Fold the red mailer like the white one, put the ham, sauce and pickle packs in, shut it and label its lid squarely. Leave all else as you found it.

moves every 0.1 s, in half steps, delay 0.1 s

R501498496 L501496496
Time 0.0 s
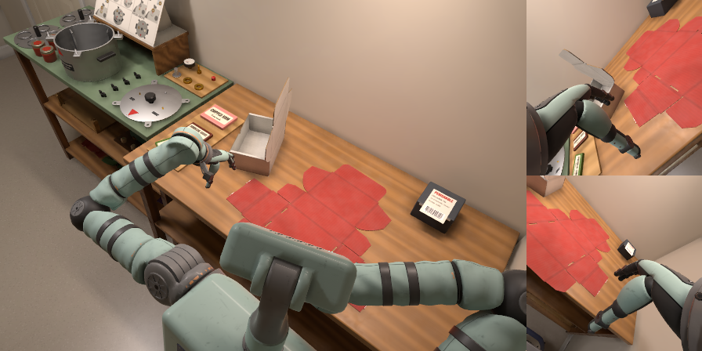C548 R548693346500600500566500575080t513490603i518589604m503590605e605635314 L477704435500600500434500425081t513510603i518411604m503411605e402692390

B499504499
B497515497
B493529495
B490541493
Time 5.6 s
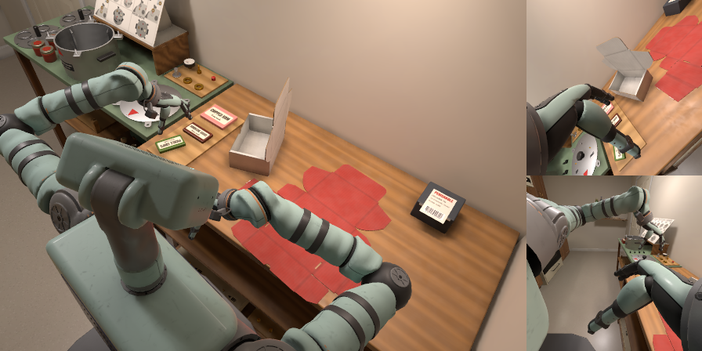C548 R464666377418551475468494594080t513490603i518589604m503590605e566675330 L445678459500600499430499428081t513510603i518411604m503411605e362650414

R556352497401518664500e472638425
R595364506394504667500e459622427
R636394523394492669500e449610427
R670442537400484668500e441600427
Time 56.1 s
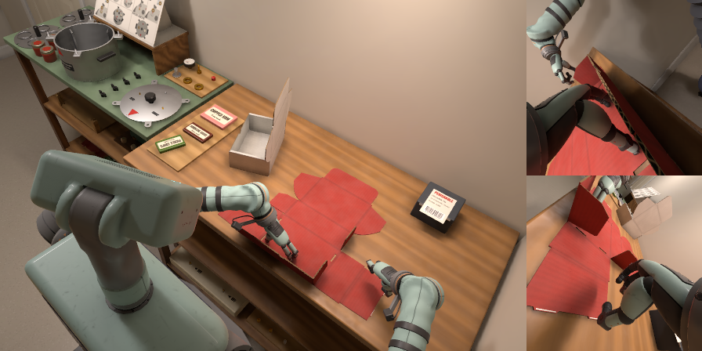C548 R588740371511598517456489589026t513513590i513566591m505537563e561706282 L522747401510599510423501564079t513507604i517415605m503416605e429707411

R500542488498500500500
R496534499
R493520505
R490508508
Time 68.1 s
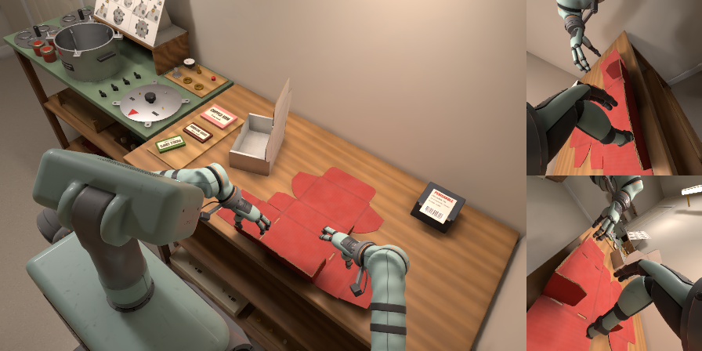C548 R552718386498596529433478571080t512487602i518586605m503586605e563702290 L496725404507600506402506518054t513493605i518427605m503425605e401701416

R429506529475480483500t500506502 L426504504492458498500t500502500i500499500m500501500
R432518525477482483500t500502501 L428510502492460498500e423510458
R446546518484486489500t500506502i500496501m500498500 L437536498492466498500e432522444
R462574509489490494500t500502500i500501500m501500500 L450560494494476501500e443526438
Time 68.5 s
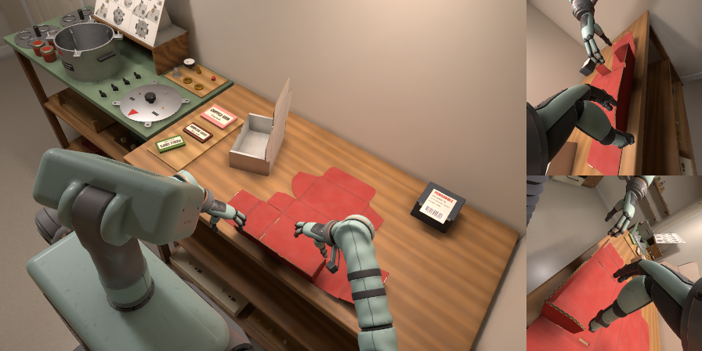C548 R539722391507599514423496564080t512492604i518584605m503584605e564698301 L482727405507600502401508491056t512495605i518427605m503426605e387702409

R480584500494494497500t500502500i500501500m500501500 L471566490498488502500
R493582495m500501500 L491556492
R499568494e469536490 L506526509502500500500
R501550496 L517496528
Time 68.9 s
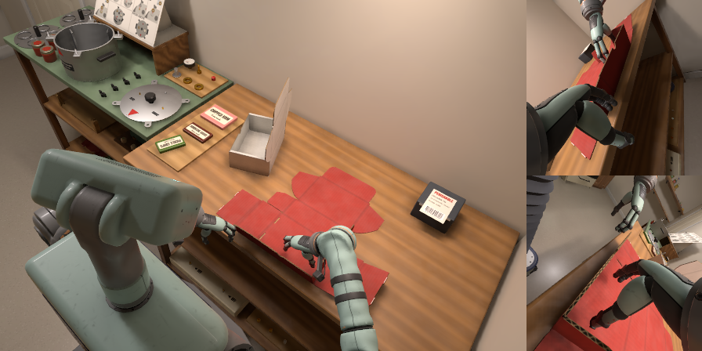C548 R535742391508599510421500561077t513494604i518584605m503585605e556706303 L477741405507600501402507482056t512495605i518427605m503426605e379707398

R498536498 L521484537500494498500
R498524498 L523484541500488498500
R499514496 L533488539501482496500
L546494536503476494500
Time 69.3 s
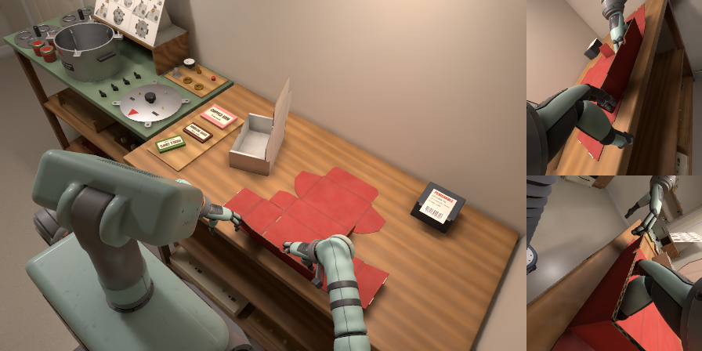C548 R535747391508599512421499561078t512494604i516585605m503585605e554708302 L483738414509600502404509474055t512495605i518427605m504427605e385708402

Ri502500500 L556496525503474494500
L563496512503474494500
Rt502500501m501500501 L562494496503472494500m500499500
L557494479503472494500
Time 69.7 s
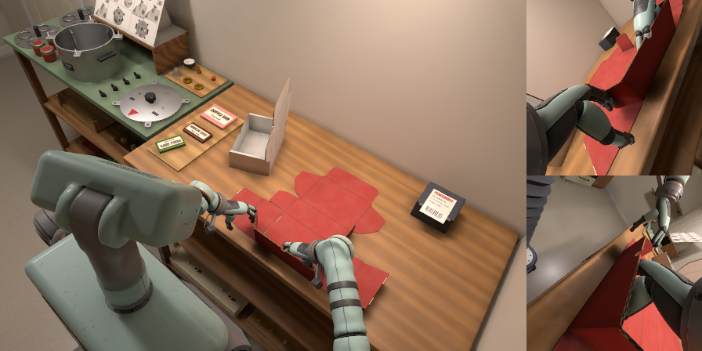C548 R535747391508599512421499561078t512494604i517584605m503584605e554708302 L494738417512599505410513458055t512495605i518427606m503427605e395714400

L545494468503476494500
Rt502500500i502500500 L533494468505480495500
L518496479503488496500
Ri503500500 Li501499500
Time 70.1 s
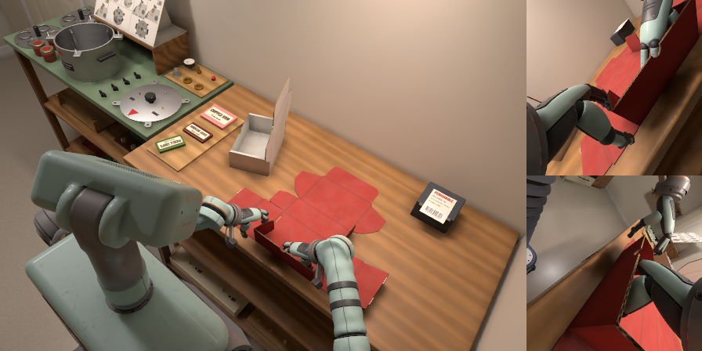C548 R535746391508599512421499561078t512494605i517584605m503584605e554709302 L504737412514599510420517443055t513495605i517427605m504426605e408722391

hold
Ri503500501m501501501 Li501499500
hold
Rt503500500
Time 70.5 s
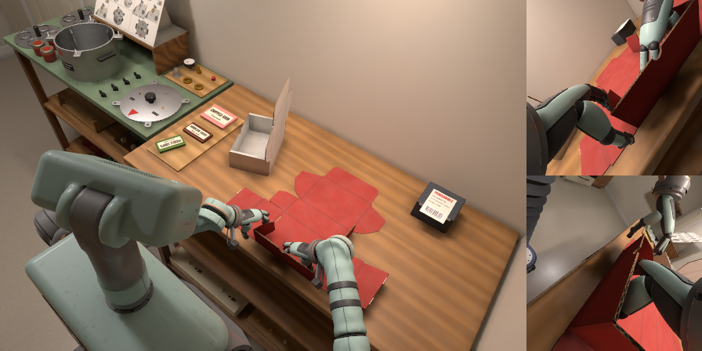C548 R535746391508599512421499561078t512494604i519585606m504584605e554709302 L504737411514598510420517442056t512495605i518426606m504426605e409722390

hold
Ri501501500 L502496500
Li500499499
Ri500502499
